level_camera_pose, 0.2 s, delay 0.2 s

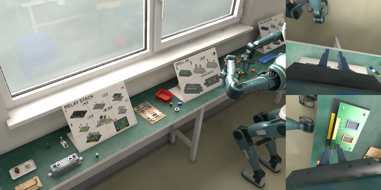R 856 1183 1879, -1 100 0, -91 -1 42, 21. L 584 1097 1529, 0 100 -1, -83 0 -56, 28. Base. Camera 1229, 0 61 79, 100 0 0
R714796720499600500409499542021 L646774632500600499417500444028 B500500500

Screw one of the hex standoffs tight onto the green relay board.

R714796720499600500410499457021
